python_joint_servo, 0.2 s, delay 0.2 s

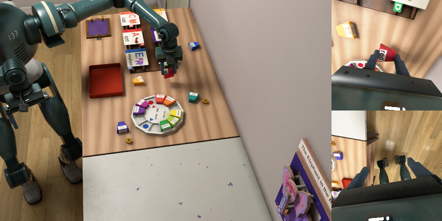R joints 104 14 -85 93 -76 98 -100, 417 3 227, 0 0 -100, 0 -100 0, 110. L joints 62 98 -71 88 -86 82 -34, 317 611 82, -1 0 -100, 40 91 0, 44. Torso joints 319. Base. Camera 1372 -56 1173, -58 36 -73, 53 85 0
right.servo_j([1.809, 0.249, -1.475, 1.617, -1.331, 1.712, -1.744])
right.gripper.move(0.110)
left.servo_j([1.082, 1.714, -1.236, 1.529, -1.500, 1.437, -0.594])
left.gripper.move(0.044)
torso.move(0.319)
base.move(0.000, 0.000, 0.000)

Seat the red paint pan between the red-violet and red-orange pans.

right.servo_j([1.809, 0.249, -1.475, 1.618, -1.331, 1.711, -1.743])
left.servo_j([1.070, 1.608, -1.166, 1.692, -1.565, 1.491, -1.097])
left.gripper.move(0.041)
